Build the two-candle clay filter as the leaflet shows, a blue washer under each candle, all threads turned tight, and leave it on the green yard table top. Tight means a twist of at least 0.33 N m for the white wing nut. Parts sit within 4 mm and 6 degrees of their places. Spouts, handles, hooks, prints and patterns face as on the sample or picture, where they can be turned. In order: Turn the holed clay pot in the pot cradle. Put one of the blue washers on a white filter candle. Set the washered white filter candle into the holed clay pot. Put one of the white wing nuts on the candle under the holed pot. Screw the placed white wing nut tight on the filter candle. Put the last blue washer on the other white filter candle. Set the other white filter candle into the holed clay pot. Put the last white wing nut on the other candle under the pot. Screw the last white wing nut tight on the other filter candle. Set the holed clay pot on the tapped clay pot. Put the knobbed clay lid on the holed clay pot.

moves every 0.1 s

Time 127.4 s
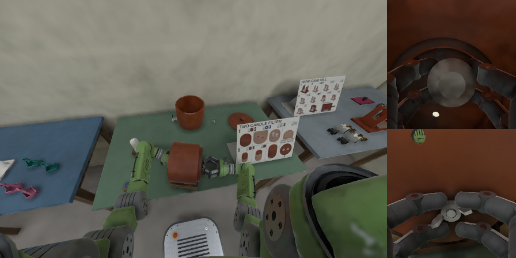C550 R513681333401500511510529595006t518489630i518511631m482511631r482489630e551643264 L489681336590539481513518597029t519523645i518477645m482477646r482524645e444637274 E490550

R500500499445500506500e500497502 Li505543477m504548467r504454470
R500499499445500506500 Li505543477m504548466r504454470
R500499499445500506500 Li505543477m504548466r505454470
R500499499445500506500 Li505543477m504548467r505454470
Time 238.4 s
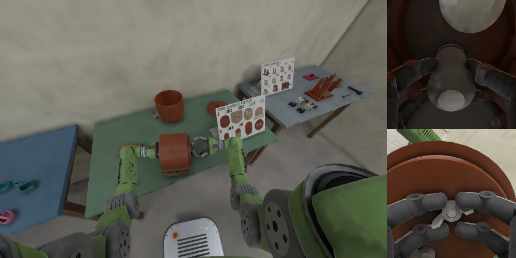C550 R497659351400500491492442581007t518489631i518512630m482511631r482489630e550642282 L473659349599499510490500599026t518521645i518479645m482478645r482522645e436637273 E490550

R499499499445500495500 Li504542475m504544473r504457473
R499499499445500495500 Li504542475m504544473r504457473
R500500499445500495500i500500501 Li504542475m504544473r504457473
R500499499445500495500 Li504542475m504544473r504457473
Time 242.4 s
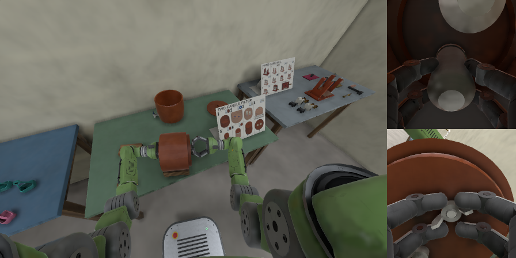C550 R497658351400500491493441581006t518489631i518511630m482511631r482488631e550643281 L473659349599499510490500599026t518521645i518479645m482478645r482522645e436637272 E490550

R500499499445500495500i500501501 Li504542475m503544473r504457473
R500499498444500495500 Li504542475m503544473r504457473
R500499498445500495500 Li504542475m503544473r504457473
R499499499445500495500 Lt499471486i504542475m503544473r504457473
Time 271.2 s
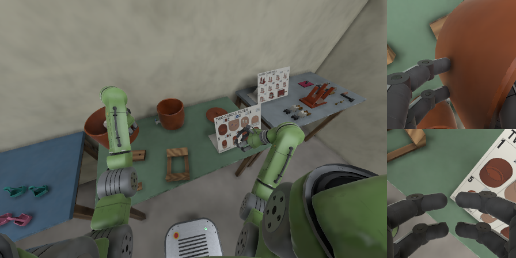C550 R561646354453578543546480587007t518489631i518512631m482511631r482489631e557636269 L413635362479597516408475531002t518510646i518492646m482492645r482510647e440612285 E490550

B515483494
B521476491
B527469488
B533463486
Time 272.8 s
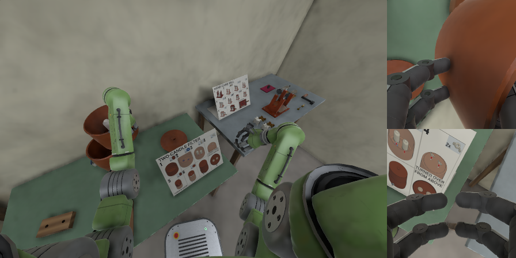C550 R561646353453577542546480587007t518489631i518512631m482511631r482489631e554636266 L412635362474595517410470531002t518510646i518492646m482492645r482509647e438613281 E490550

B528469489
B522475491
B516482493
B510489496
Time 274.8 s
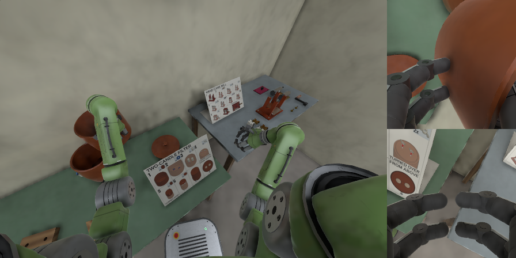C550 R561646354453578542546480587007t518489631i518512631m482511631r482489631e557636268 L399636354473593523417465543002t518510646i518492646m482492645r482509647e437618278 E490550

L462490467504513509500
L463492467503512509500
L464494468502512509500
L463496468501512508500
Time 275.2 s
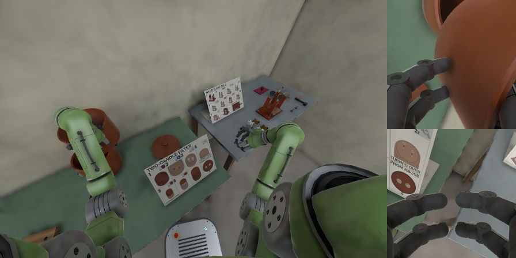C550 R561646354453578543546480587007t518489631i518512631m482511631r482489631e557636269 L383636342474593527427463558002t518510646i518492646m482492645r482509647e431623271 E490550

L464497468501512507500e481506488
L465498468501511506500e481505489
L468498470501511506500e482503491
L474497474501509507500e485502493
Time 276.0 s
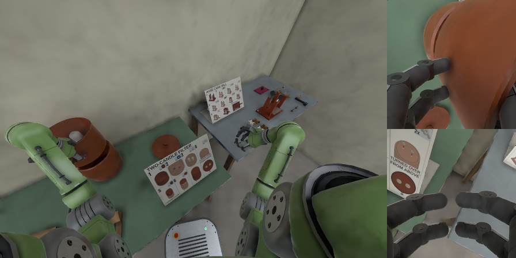C550 R561645354453578543546480587007t518489631i518512631m482511631r482489631e558635269 L363639326479595524442468575002t518510646i518492646m482492645r482509647e422623265 E490550

L504492498507500505500
L503492498507500504500
L503492497507500503500
L503491498
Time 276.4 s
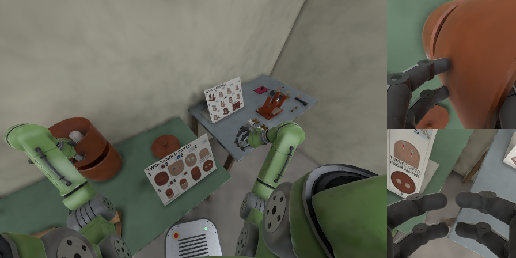C550 R561645354453578543546480587007t518489631i518512631m482511631r482489631e557635269 L363639326479594526442467574002t518510646i518492646m482492645r482509647e422624265 E490550

L503491498
L503491498506500504500
hold
L504493498
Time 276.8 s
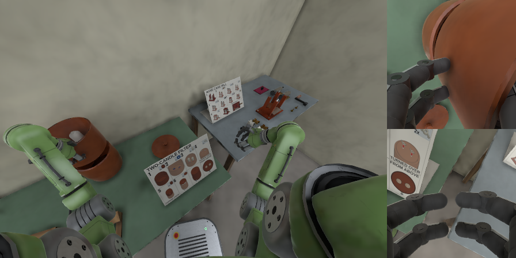C550 R561645354453578543546480587007t518489631i518512631m482511631r482489631e557635269 L363639326479594526442467574002t518510646i518492646m482492645r482509647e422624264 E490550

L503495498
L503499498
L503501499506499504500
L504503499
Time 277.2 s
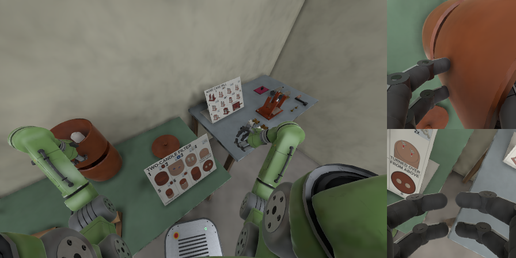C550 R561645354453578543546480587007t518489631i518512631m482511631r482489631e557635269 L363642327479594526441466574002t518510646i518492646m482492645r482509647e422625264 E490550

L504503499
L504502499505499504500
L503500499
L503497499
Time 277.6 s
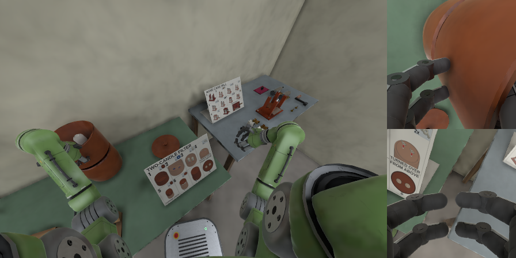C550 R561645354453578543546480587007t518489631i518512631m482511631r482489631e557635269 L364646327479594525441467573002t518510646i518492646m482492645r482509647e423627264 E490550

L503494498506500505500
hold
hold
hold
hold
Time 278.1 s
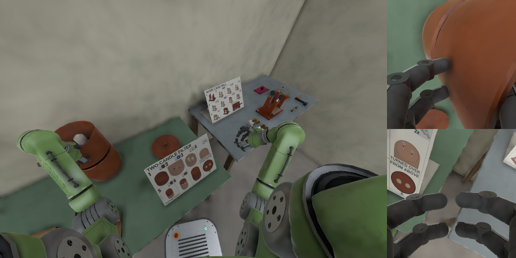C550 R561645354453578543546480587007t518489631i518512631m482511631r482489631e557635269 L364646327478594526441466573002t518510646i518492646m482491645r482509647e423628263 E490550

hold
L505491498
L506490498
hold
L504491498
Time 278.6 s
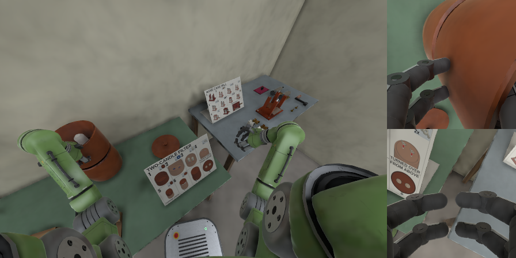C550 R561645354453578543546480587007t518489631i518512631m482511631r482489631e557635269 L365646327478594526441466573002t518510646i518492646m482491645r482509647e424628263 E490550

hold
hold
L502493497
L501494497
L500496497
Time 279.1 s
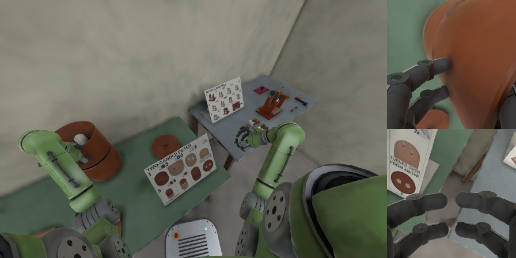C550 R561645354453578543546480587007t518489631i518512631m482511631r482489631e557635269 L364647327478594526441466573002t518510646i518492646m482491645r482509647e424628263 E490550

L500497497
L501498497
L502499498
L503498498
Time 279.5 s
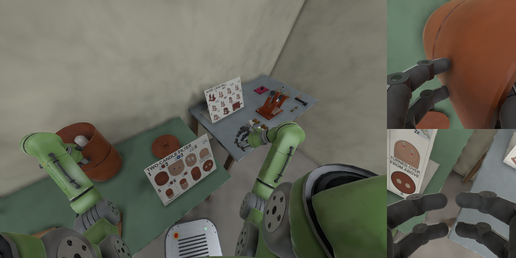C550 R561645354453578543546480587007t518489631i518512631m482511631r482489631e557635269 L363650327478594526441466573002t518510646i518492646m482491645r482509647e424629263 E490550

L503496498
L503494498
hold
hold
L503493498
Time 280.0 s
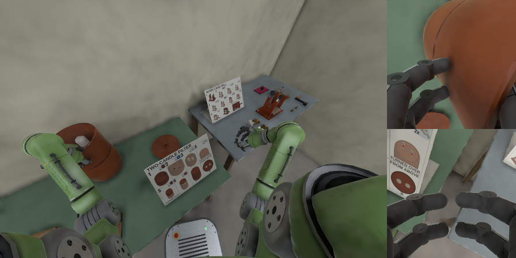C550 R561645354453578543546480587007t518489631i518512631m482511631r482489631e557635269 L363650327478594526441466573002t518510646i518492646m482491645r482509647e424630262 E490550

L503495498
L504497498
L503497498
L503496499
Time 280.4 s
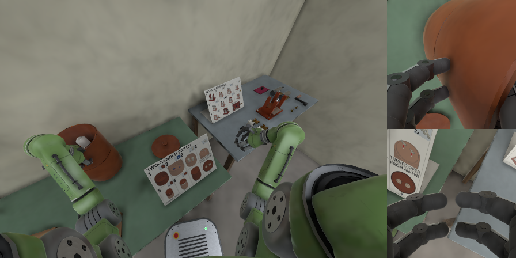C550 R561645354453578543546480587007t518489631i518512631m482511631r482489631e557635269 L363652327478594526441466573002t518510646i518492646m482492645r482509647e425631262 E490550

L503496498
hold
hold
hold
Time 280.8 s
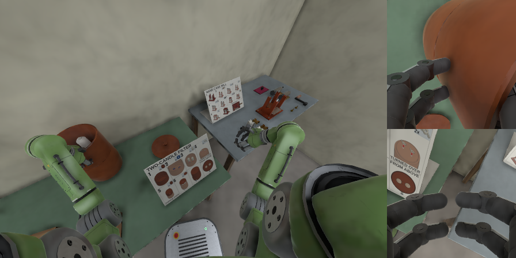C550 R561645354453578543546480587007t518489631i518512631m482511631r482489631e557635269 L363653327478594526441466573002t518510646i518492646m482492645r482509647e425631262 E490550

L503500498500500499500t501473484i500535476m500535477r500463474
Lt500490496i500514494m500513494r500486494
Lt500501500i500499500m500499500r500501500
Lt500501500i500498500m500498500r500501500
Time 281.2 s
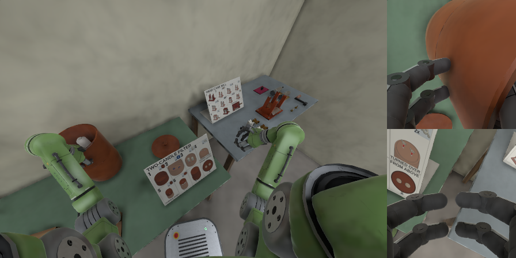C550 R561645354453577543546480587007t518489631i518512631m482511631r482489631e557635270 L363653327479595524441468574004t518511647i518492646m482491645r482511647e423630263 E490550

L502500497t500502499i500498500m500498500r500501499
Lt500502499i500498500m500498500r500501499
Lt500505499i500494500m500494500r500506499
Lt501508500i500489501m500490501r500509500
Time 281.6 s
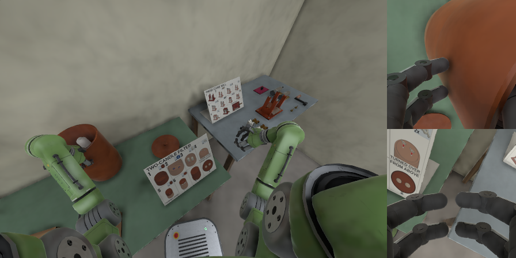C550 R561645354453577543546480587007t518489631i518512631m482511631r482489631e556635270 L363653327478594526441467573010t518515646i518489646m482488645r482514647e424631263 E490550

Lt501506501i500491501m500492501r500509500
Lt501501501i500496501m500497501r500504500
L501498499t500504500i500494500m500494500r500505499
L501497499t500509500i500490500m500490500r500509500
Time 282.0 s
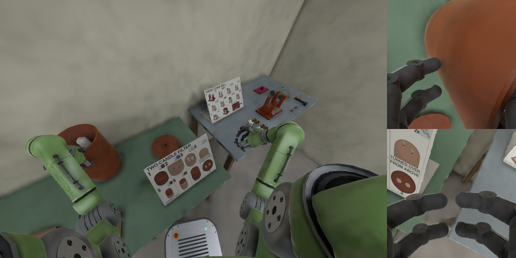C550 R561645354453577543546480587007t518489631i518512631m482511631r482489631e556635270 L363653327478594526441466573023t519520647i518481647m482481646r482521647e424631262 E490550

L501492499m500490500r500508500
L501485498t500506500
L500475498i500497500
L500466499
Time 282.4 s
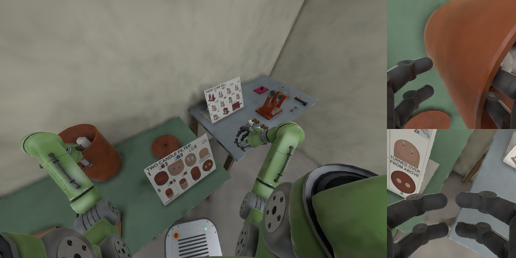C550 R561645354453577543546480587007t518489631i518512631m482511631r482489631e556635270 L364647327478594526441466573042t518529647i518471647m482471647r482529647e423628263 E490550

L500461499
L500459500
L500464499
Re500501501 L500472499500498500500e498476503
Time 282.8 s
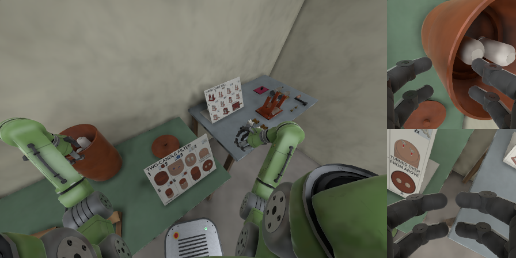C550 R561645354453577543546480587007t518489631i518512631m482511631r482489631e556635270 L363631327478594526441466573043t518530647i518470647m482471647r482529647e420619267 E490550

Re500502501 L500484499504482495500e503478497
L501493499509462489500
L501499499512450486500
L500500499512447486500
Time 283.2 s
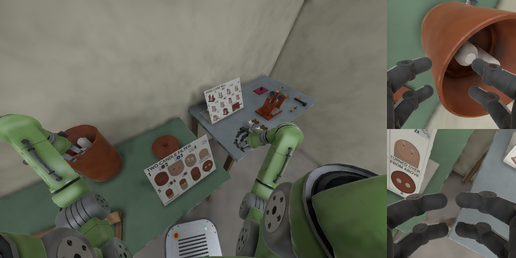C550 R561647354453577543546480587007t518489631i518512631m482511631r482489631e556637270 L363629327478594526412470536043t518530647i518470647m482471647r482529647e421613265 E490550

L500500499512447485500
L500500499512447485500
L500499499512447486500
L501499499513447486500e503496499
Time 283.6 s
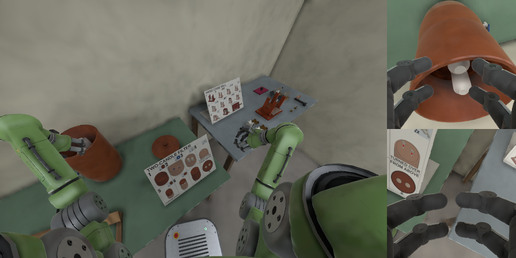C550 R561647354453577543546480587007t518489631i518512631m482511631r482489631e557637270 L363629327478594525409490459043t518530647i518470647m482471647r482529647e423609263 E490550

L501499499513447485500
L500499498512447485500e500497499
L500499499512447485500e500498500
L501500500512448486500e500500501
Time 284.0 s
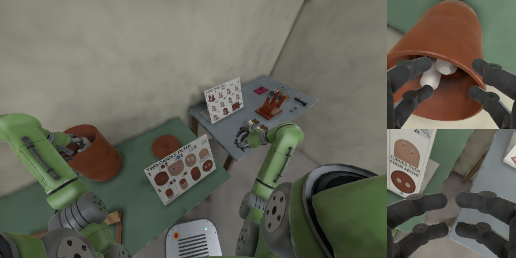C550 R561647354453577543546480587007t518489631i518512631m482511631r482489631e557637271 L363628327478594526465517408043t518530647i518470647m482471647r482529647e424607263 E490550

L507499506509463490500
L515498515505482494500
L524498525502492497500
L532500533502493497500
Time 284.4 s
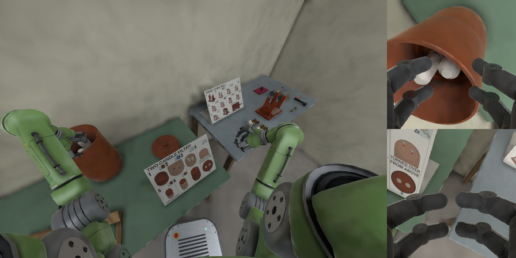C550 R561647355453577543546480587007t518489631i518512631m482511631r482489631e557637271 L369628333479594526502527404043t518530647i518470647m482471647r482529647e426606265 E490550

L536506536502493496500
L537512535502493495500
L535520533502492494500
L533527531502490493500
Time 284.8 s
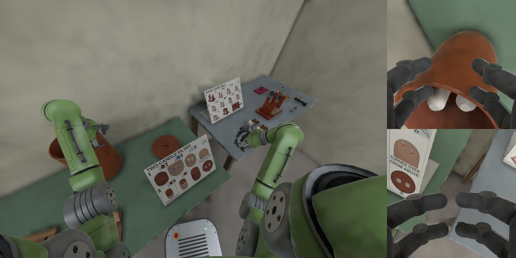C550 R561647354453577543546480587007t518489631i518512631m482511631r482489631e556637270 L384633348482595526515529405043t518530647i518470647m482471647r482529647e429606271 E490550

L530533529502489492500
L530535527502487491500
Re499497500 L531536525502486490500e505512512
L533536524503486489500e506513511
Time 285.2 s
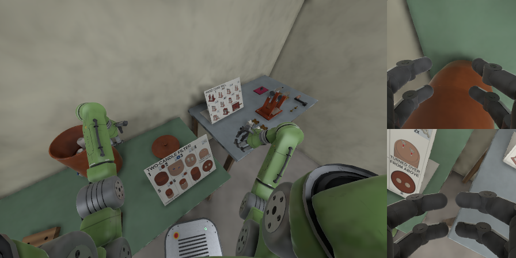C550 R561647354453577543546480587007t518489631i518512631m482511631r482489631e556637270 L397648360489596525535527410043t518530647i518470647m482470647r482529647e432609276 E490550

L534536522503486489500e506511509
L534536521503485489500e507508508
L535534521503485489500
L536534521503485489500
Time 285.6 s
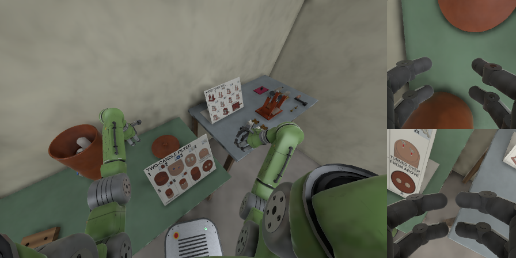C550 R561646354453577543546480587007t518489631i518512631m482511631r482489631e556636270 L412663370499596527557522421043t518530647i518470647m482470647r482529647e435612280 E490550

L536535521503485489500
L536535520503485489500
L536534520503484488500
L537534519503484488500
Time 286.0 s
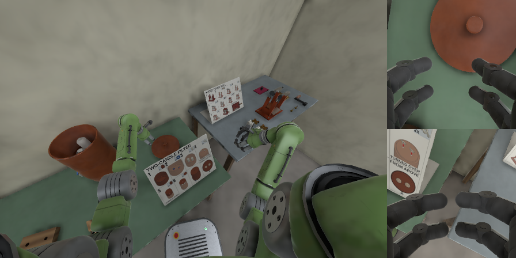C550 R561646354453577543546480587007t518489631i518512631m482511631r482489631e556636270 L427677380508595530576514437043t518530647i518470647m482470647r482529647e439615285 E490550

L537533518503484489500
L536532517503485489500
L530526514503487491500
L524520510503490493500
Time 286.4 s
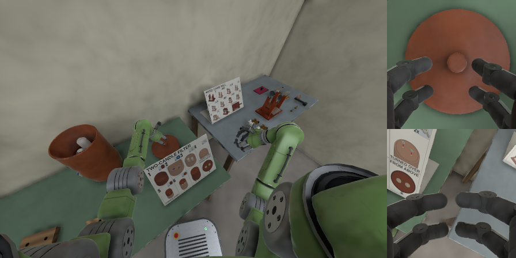C550 R561646354453577543546480587007t518489631i518512631m482511631r482489631e556636270 L442691387515593535589503455043t518530647i518470647m482470647r482529647e442617290 E490550

L513511505502494495500
hold
L499499499
hold
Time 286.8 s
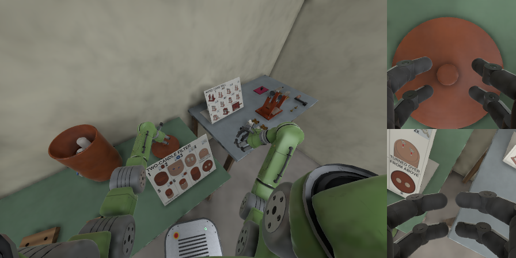C550 R561646354453577543546480587007t518489631i518512631m482511631r482489631e556636270 L446694389517591537592500460043t518530647i518470647m482470647r482529647e443617291 E490550

hold
hold
hold
L498501500
L497501499
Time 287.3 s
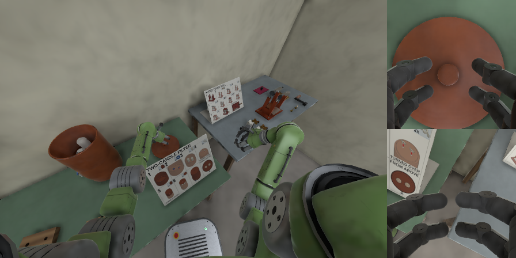C550 R561646354453577543546480587007t518489631i518512631m482511631r482489631e556636270 L445694389517591537592500460043t518530647i518470647m482470647r482529647e443617291 E490550

hold
hold
L500499499
hold
L500502500
